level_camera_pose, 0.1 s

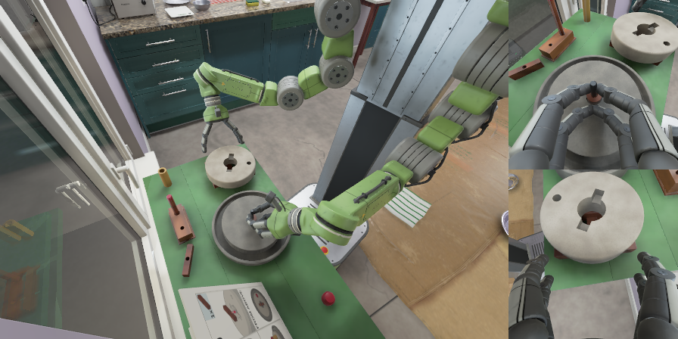R -114 619 651, 20 82 -54, -94 0 -34, 126, tips 18 -74 147, 18 74 147, -18 74 147, -18 -74 147. L 16 592 318, -61 69 40, 56 2 83, 2, tips 19 9 146, 18 -9 147, -18 -4 145, -18 5 145. Base. Camera 672, 1 76 65, 100 -1 0
R472655413520582446406500466126t500500500i500500500m500500500r500500500 L504648329439569540556502583002t500500500i500500500m500500500r500500500 B500500500

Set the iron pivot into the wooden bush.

L504648329440569540556502583000t501501500
